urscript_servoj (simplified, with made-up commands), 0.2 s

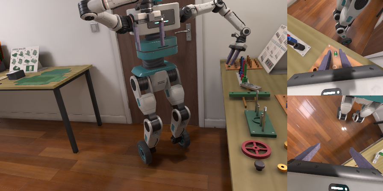R joints 121 50 -98 113 -66 97 -117, 388 -209 1076, 0 0 -100, 0 100 0, 128. L joints 25 98 -81 74 151 -68 34, 191 542 779, -1 -58 -82, -100 2 0, 34. Torso joints 358. Base. Camera 1389 -687 1264, -86 34 -39, 42 90 -13
right: servoj([2.1060, 0.8694, -1.7079, 1.9658, -1.1481, 1.6919, -2.0432])
right: rq_move(0)
left: servoj([0.4370, 1.7180, -1.4063, 1.2957, 2.6269, -1.1950, 0.5898])
left: rq_move(188)
set_torso([0.358])
set_base([0.000, 0.000, 0.0000])

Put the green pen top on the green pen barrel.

left: servoj([0.4324, 1.6974, -1.4132, 1.2782, 2.6305, -1.1862, 0.5805])
left: rq_move(202)
set_base([0.000, 0.000, -0.0006])
